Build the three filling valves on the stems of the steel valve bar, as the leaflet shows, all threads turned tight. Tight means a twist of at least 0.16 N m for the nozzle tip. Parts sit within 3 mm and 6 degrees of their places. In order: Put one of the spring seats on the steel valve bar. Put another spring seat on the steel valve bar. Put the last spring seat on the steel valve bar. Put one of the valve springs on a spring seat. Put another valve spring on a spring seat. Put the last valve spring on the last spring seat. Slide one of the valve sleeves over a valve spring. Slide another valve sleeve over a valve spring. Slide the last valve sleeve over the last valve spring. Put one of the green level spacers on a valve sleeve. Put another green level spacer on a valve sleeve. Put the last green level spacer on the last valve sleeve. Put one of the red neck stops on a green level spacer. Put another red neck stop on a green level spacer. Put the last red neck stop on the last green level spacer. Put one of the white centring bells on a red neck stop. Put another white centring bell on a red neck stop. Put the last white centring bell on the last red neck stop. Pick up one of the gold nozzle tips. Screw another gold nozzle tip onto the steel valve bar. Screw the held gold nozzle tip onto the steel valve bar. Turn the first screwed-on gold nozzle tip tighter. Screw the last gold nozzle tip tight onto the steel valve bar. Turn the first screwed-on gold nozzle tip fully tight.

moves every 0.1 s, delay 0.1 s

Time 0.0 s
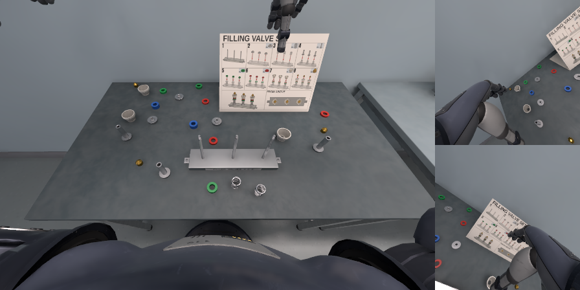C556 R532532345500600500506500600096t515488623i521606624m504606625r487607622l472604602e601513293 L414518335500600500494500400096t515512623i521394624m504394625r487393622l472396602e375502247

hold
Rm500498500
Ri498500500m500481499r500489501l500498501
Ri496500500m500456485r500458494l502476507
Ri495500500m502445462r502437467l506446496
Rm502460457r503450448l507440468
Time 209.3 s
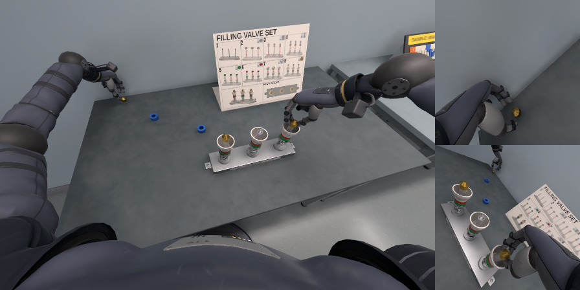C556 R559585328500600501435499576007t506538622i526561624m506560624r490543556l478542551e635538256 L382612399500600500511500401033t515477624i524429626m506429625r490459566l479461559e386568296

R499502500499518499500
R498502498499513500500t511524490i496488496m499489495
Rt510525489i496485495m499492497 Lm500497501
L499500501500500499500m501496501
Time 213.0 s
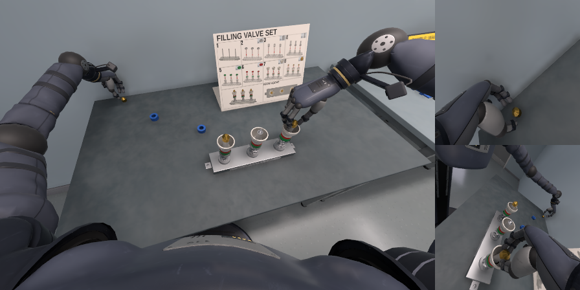C556 R559584328500600500401500489018t515532624i524565626m506564625r490540566l479539560e629539271 L382612399500600500511500401033t515477624i524429626m506429625r490459566l479461559e386568296

Rt502518493i498487497m499488496r500500497l500500497
R500501500500506500500t503525489i498484495m499484494
R500501500500513500500t503527488i498485495m499485493r500500497l501500497e505497489
R500501500500517500500t503524490i498487495m500487494r500500497 Lm500496500
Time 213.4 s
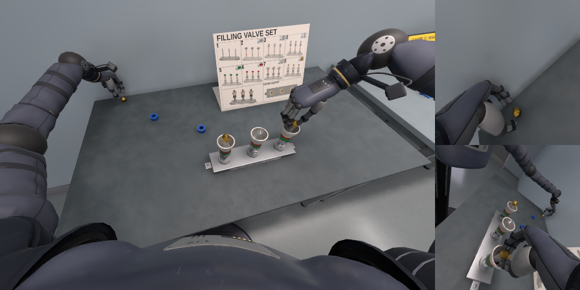C556 R559584328500600500400500492013t515534624i524563625m506562625r490540564l479540557e629539270 L382613399500600500511500401033t515477624i524429626m506429625r490459566l479461559e386568296

R500501500500517500500t505526488i497486495m500485493r500500497l501500498
R500501501500517500500t507528487r500500497l500500498
R500501501500518500500r500500497l500500498
R501501501500518500500l500500498
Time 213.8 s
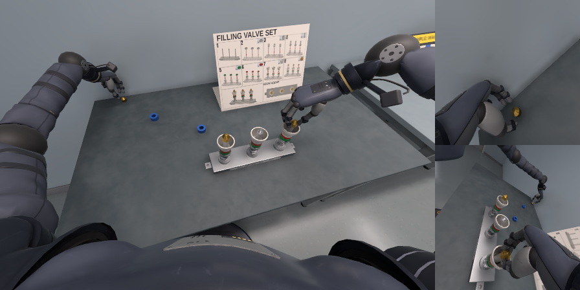C556 R559584328500600500402500517013t511534623i524561625m507562625r490540560l479540555e632538265 L382612399500600500511500401034t515477624i524429626m506429625r490459566l479461559e386568296

R501501501500518500500t510528487r500501498l500501498
R500501501500518500500t512528488m497483492
R501501501501518499500 Lm500497501
R501501501500518499500t515528488r499501499l500501499
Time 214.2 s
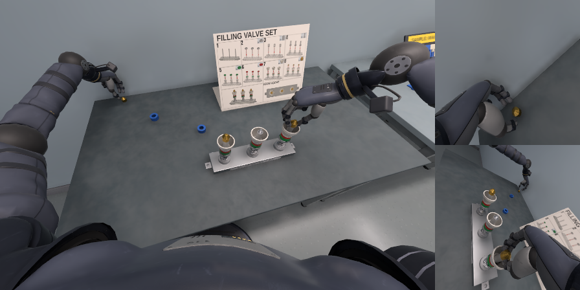C556 R559585328500600500410500543012t508535623i524560625m507563625r491541558l479541552e634539260 L382613399500600500511500401034t515477624i524429626m506428625r490459566l479461559e386568296

R500501501500518500500e501496494
R500501500500518500500
R499501500500518500500t517527487i497486494m501487494r500501499
R499502500500518500500
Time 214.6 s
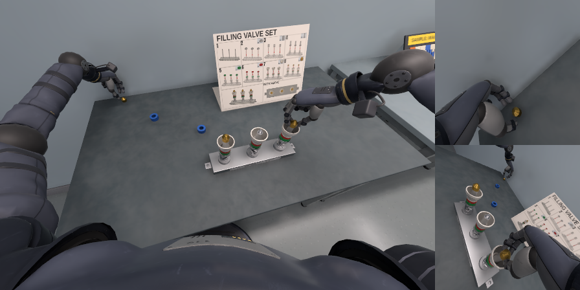C556 R559585328500600500426500567009t506536622i524561625m505560624r490541557l478541551e635538257 L382613399500600500511500401034t515477624i524429626m506428626r490459566l479461559e386568296

R500501500500518500500t520527488r500501499
R500501500500518499500 Lm501498500
R499502500500518499500t523527488m499485493r500501499
R500502500500513500500
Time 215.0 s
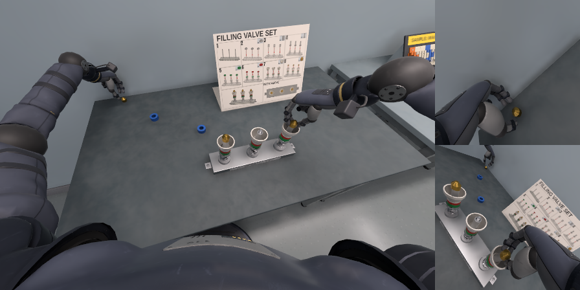C556 R559585328500600501443499582009t505536622i525560624m507561624r490542556l478542551e635538256 L382613399500600500512500401034t515477624i524429626m506428626r490459566l479461559e386568296

R498501498t512524489i497487495m499489494
R495501497499501500500t510526488i497483494m499491496 Lm500497500
R495501497
Rt511524491i497484495
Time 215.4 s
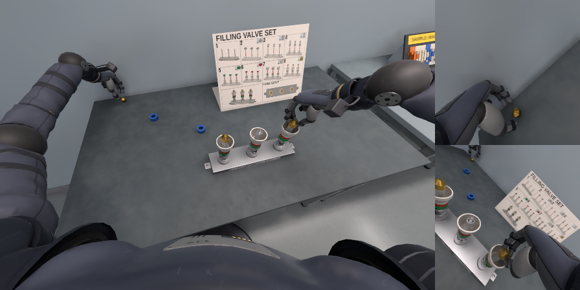C556 R559585328500600501453499588003t507540621i524562625m505553621r490543556l478542551e634538257 L381613399500600500512500401033t515477624i524429626m507429625r490459566l479461559e385568295

R496501498499496500500t511517494i497487496m500497498r500500502l500500501
R496500500499492499500t509500501i498496499m501506502r500497503l501499504
R496500500499489499500t507487503i499504500m501514503r500498506l501498507 Lm499497500
R497500500499487500500t507485503i500506500m501515504r500498508
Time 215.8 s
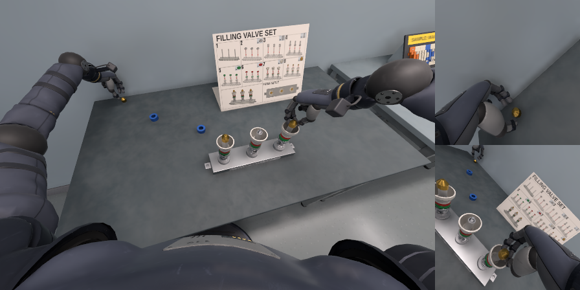C556 R559585328500600501448499586002t506540621i524562625m505553622r490542557l478541553e634538257 L381613399500600500512500401034t515477624i524429626m507429625r490459566l479461559e385568296

R497500499499484500500t509486502i500506500m501513502l500499504
R499499500500483500500t508491501m500504501r500500504e499498501
R500500501500482500500t503498500i500501500l500500501 Lm500497501
R500500501500481500500t500501500
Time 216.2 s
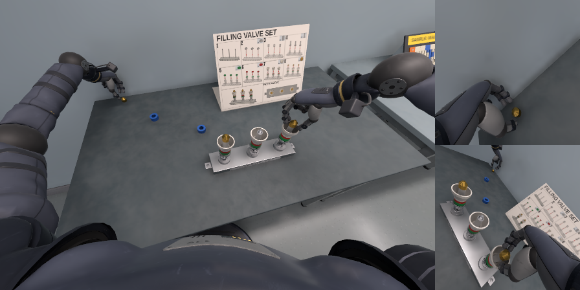C556 R559585328501600500431500572030t516524624i524568625m506569625r490540565l479539559e634538257 L382613399500600500511500401033t515477624i524429626m506429625r490459566l479461559e386568296

R499500501500480500500t498503500i500499500
R499499501500481500500
R500499501500481500500
R500500500500481500500
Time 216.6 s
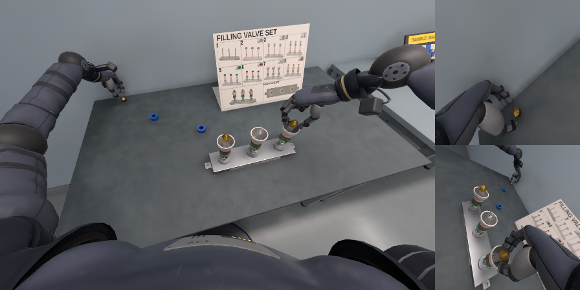C556 R559585328501600500411500546027t515526624i524568625m506568626r490540566l479539559e633538261 L382612399500600500511500401034t515477624i524429626m506428626r490459566l479461559e386568296

R500500500499480500500
R500499501499480500500 Lm499498500
R500499501500481500500e495498512
R500500501500481500500t500502500i500498500m500497500
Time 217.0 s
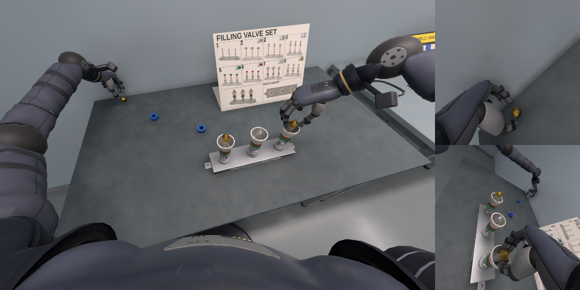C556 R559584328501600500402501522027t515526624i524568625m506568626r490540566l479539559e632538265 L382612399500600500511500401034t515477624i524429626m506428626r490459566l479461559e386568296

R500500501500481500500t500505499i499498500m500497499
R500500500500481500500t500501500i500499500m500498500
R500500499500487500500t500504500i500495500m500495500 Lm500498499
R501501498
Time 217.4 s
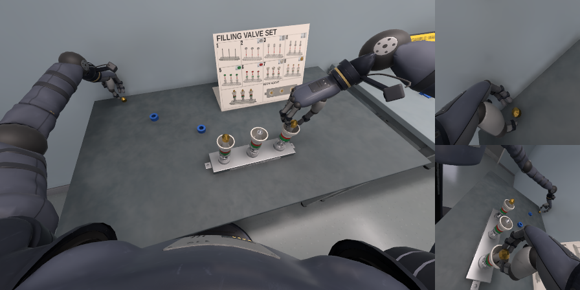C556 R559584328500600501400500493022t515529624i524566625m506566625r490540566l479539559e629538270 L382612399500600500511500401034t515477624i524429626m506428626r490459566l479461559e386568296

Rt500504500i500495500m500495500
Rt500503500i500501499m500500499
Rt500501500i500502500 Lm500497501
Rt501509497i499493498m500493497r500500499l500500499 Lm500496501
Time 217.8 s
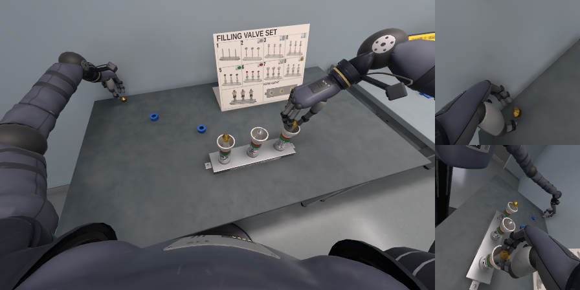C556 R559584328500600501401500489017t515532624i524564625m506564626r490540566l479539559e629539271 L382613399500600500511500401033t515477624i524429626m506430624r490459566l479461559e386568296

R500501500500506500500t502520492i498486496m500486495r500500497l500500497
R500501499500513500500t503526489i497483495m500483493e505498489
R500500499500517500500t503529487i497484494m499483492r500500497l501501497
R500500500500518500500i497485495r500500497l501501498
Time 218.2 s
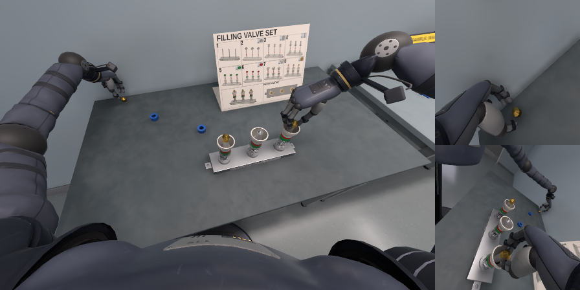C556 R559585328500600501400500501012t514534623i524561625m506562625r490540563l478539557e630538269 L382613399500600500511500401033t515477624i524429626m507429625r490459566l479461559e386568296

R500501500500518500500t506529488i497486495r500500497l501501498
R500501501500518500500t508528487i497487495r500500497l500500498
R500501501500518500500 Lm499497501
R500501502500518500500t511529487r500501497l500500498
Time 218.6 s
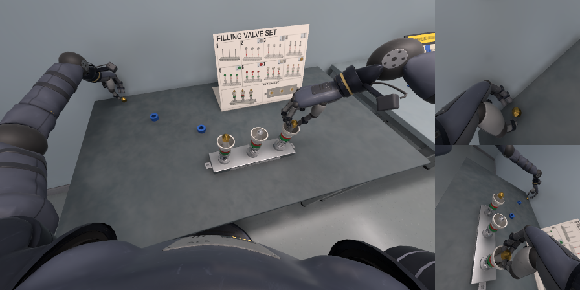C556 R559585327500600500405500530011t509534623i524559625m505562625r490540559l479540554e633539262 L382613399500600500511500401034t515477624i524429626m506428625r490459566l479461559e386568296

R501501502500518500500
R501501502500518500500t515529487l500501498e503496490
R501501502500518500500m501481492r499501498 Lm500499500
R501501503500519500500
